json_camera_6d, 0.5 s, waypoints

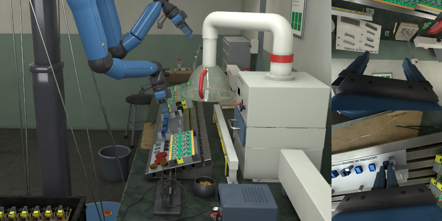R 4 19 1839, 25 93 26, 5 -28 96, 9. L 121 -380 1951, 64 68 34, -2 -43 90, 94. Base. Camera 608, 0 -96 -28
{"right": {"position": [0.004, 0.019, 1.839], "rotation": [-0.968, 0.225, 0.113, 0.047, -0.279, 0.959], "gripper": 0.009}, "left": {"position": [0.121, -0.380, 1.951], "rotation": [-0.765, 0.589, 0.262, -0.023, -0.431, 0.902], "gripper": 0.094}, "base": [0.000, 0.000, 0.000]}

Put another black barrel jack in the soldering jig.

{"right": {"position": [0.004, 0.019, 1.839], "rotation": [-0.965, 0.237, 0.111, 0.042, -0.278, 0.960], "gripper": 0.024}, "left": {"position": [0.121, -0.380, 1.951], "rotation": [-0.765, 0.589, 0.262, -0.023, -0.431, 0.902], "gripper": 0.094}, "base": [0.000, 0.000, 0.000]}
